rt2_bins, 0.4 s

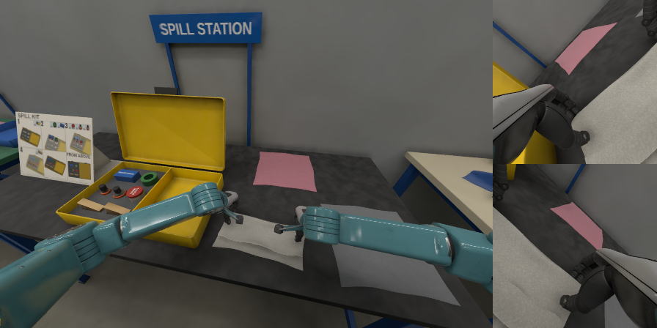R 493 -101 19, -2 1 -100, 100 -9 -2, 37, tips 15 21 124, 21 73 126, 4 73 125. L 516 133 19, -1 0 -100, -100 10 1, 37, tips 15 -21 124, 21 -73 125, 4 -73 125. Base. Camera 164 15 530, 79 14 -60, 17 -99 0

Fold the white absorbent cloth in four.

0 128 128 124 128 128 128 157 128 128 128 128 128 128 128 128 128 128 128 124 128 128 128 158 128 128 128 128 128 128 128 128 128 128 128 128
